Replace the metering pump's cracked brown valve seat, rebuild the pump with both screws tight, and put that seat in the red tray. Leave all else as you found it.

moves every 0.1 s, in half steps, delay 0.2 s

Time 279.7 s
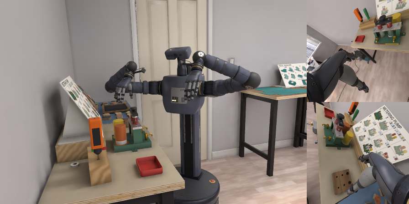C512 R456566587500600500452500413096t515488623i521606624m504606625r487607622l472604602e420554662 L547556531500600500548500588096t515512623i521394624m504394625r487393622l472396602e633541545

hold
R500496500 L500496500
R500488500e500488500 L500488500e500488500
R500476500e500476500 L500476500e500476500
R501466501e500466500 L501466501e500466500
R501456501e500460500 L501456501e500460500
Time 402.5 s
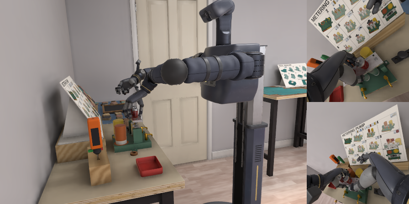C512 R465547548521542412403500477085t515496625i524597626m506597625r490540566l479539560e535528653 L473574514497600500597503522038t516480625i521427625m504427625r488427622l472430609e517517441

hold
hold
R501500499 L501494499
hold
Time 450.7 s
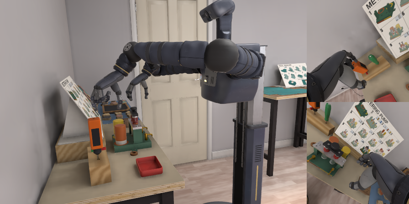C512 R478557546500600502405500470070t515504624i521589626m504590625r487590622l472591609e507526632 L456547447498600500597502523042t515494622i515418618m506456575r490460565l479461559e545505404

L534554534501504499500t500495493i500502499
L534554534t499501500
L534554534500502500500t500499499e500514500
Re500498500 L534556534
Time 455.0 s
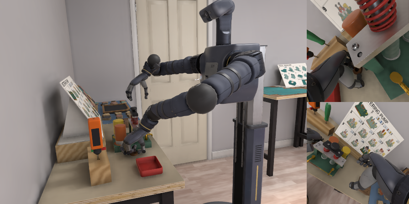C512 R478557546500600502405500470070t515504624i521589626m504590625r487590622l472591609e507525632 L473611480500600500599500515019t516478606i517431607m506456575r490460565l479461559e535537416

R500500500 Lt500499499i500502499m500500499
Lt500496499i500503499m500500497r500500497l500500498
Lt501494498i501505498
Lm500500497r500500497l501500497
Lt500494499i501507499m500500497r500500497
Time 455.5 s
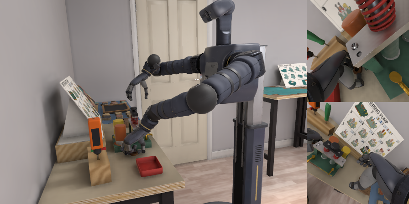C512 R478557546500600502405500470070t515504624i521589626m504590625r487590622l472591609e507525632 L473612480500600500599500515016t517476606i517433607m506456573r490460564l479461558e535537416

Lt500495499m500500497l501499498
L500500500i501507498m500500497r500500497l500500498
L501488499m500500497l500500498
L501472496500502500500m500500497r500499497l500500498e501476490
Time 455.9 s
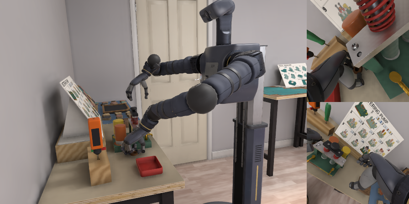C512 R478557546500600502405500470070t515504624i521589626m504590625r487590622l472591609e507525632 L473611480500600500599500515015t517475607i517433608m506456569r490460561l479460555e535537416

L508462483500514500500
L515462468500526500500m500500497l500499498
L521470459500532500500r499499498
L522478455500532500500
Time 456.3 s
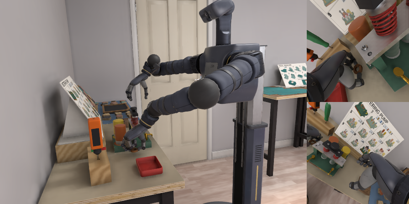C512 R478557546500600502405500470070t515504624i521589626m504590625r487590622l472591609e507525632 L474606478500600500600500507015t517475607i517433608m506456565r490459558l479460553e536533414

L522484455500532500500m500499499r500499499l500499499
L523486456500534500500
L523488456501532499500e548466465
L522488455501532499500e541462473
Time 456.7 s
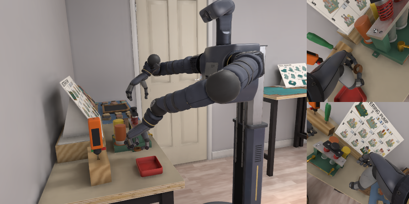C512 R478557546500600502405500470070t515504624i521589626m504590625r487590622l472591609e507525632 L479601468500600499598500483015t517475607i517433608m506456563r490458556l478459551e547526403

L522488455500532500500
L525490455500532500500
L523492456500534500500
L522494455499534499500
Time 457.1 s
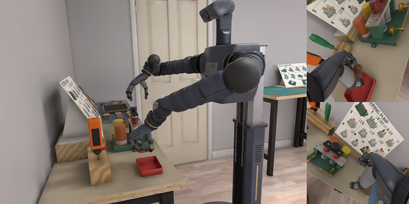C512 R478557546500600502405500470070t515504624i521589626m504590625r487590622l472591609e507525632 L484598458500600500591500459016t517475607i517433608m506455563r490458556l478458551e557519396

L519502458499532499500
L517512464500530500500
L512522478500520500500
L505524494
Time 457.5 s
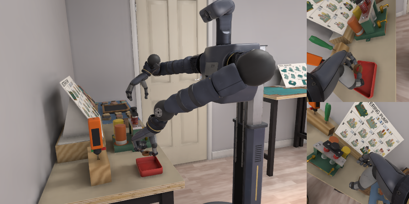C512 R478557546500600502405500470070t515504624i521589626m504590625r487590622l472591609e507525632 L488598448500600499578500438016t517475607i517433608m506455563r490458556l478458551e564514393

L501516501e490504505
L499508501e496496502
hold
Lt499495497r499499500
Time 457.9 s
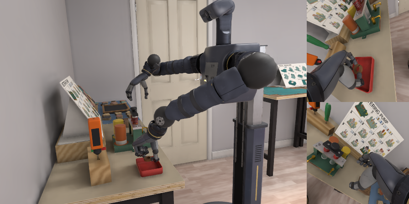C512 R478557546500600502405500470070t515504624i521589626m504590625r487590622l472591609e507525632 L489602447500600499575500433016t517475607i517433608m506455563r490458556l478458551e565516392

hold
hold
L497506500
L493516499
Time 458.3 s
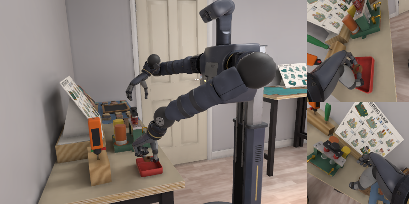C512 R478557546500600502405500470070t515504624i521589626m504590625r487590622l472591609e507525632 L489602447500600499575500433015t517475607i517433608m506455563r490457556l478458551e565515393

L494530497
L499540499
L500532500501500501500
L500516500
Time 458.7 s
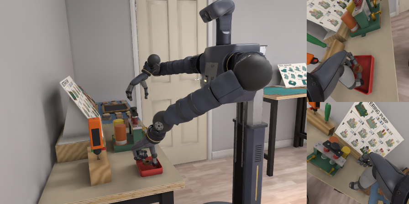C512 R478557546500600502405500470070t515504624i521589626m504590625r487590622l472591609e507525632 L488607446500600499575499434015t517475607i517433608m506455563r489457556l478458551e563517393

hold
hold
L501502499
hold
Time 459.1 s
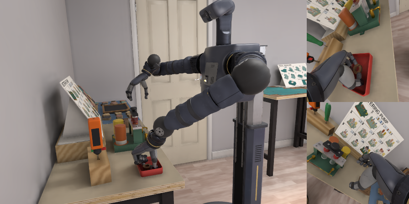C512 R478557546500600502405500470070t515504624i521589626m504590625r487590622l472591609e507525632 L488610446500600500575500434015t517475607i517433608m506455563r489457556l478458551e562520394

hold
L500500500t500497498i501505498
Lt500499499i500502499
Lt500501500i500499500
L500496500t500503500i500498500
L500478500t500504500i500497500
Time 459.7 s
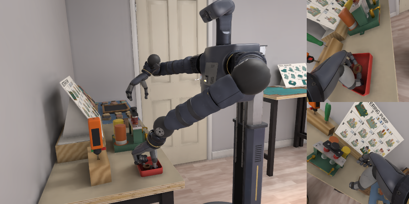C512 R478557546500600502405500470070t515504624i521589626m504590625r487590622l472591609e507525632 L488610446500600500575500434016t517475606i518432608m506455563r489457556l478458551e562520394

L500458500t499505500i499496500e511476494
L500450500t499503500i499496500m500501505r500502503l501502502
L503446503t499502500i499496500m500502507r501503504l501503503
L510430504t499508506i498489508m500501507r500502506l500501504
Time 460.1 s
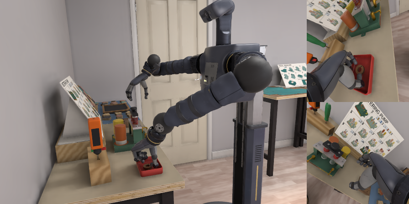C512 R478557546500600502405500470070t515504624i521589626m504590625r487590622l472591609e507525632 L488606446500600500575500434022t517479606i517429608m506455563r489457556l478458551e563517393

L520414505t500512513i499484516m500500506l500501503
L527404506t499512515r500500503e546466488
L529404507t500507509m500499503r500500502l501500502e543466491
L527406509r500500502l501500502
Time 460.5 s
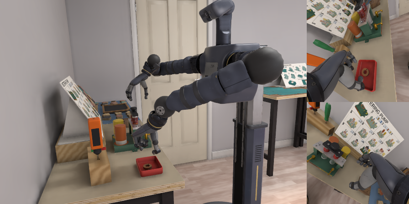C512 R478557546500600502405500470070t515504624i521589626m504590625r487590622l472591609e507525632 L490590447499600500575500434036t516488613i515416618m506457571r490460562l478461555e570512391

L527406509t500501501m500500501r500500502
L529406507r500500502l500500502
L527412506
L516448504t500501500
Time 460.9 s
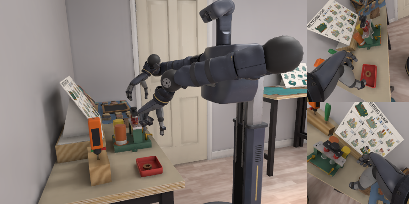C512 R478557546500600502405500470070t515504624i521589626m504590625r487590622l472591609e507525632 L497569449499600500575501434046t515495623i515410624m506456574r490460565l479461558e580506389

L504484501
hold
hold
hold
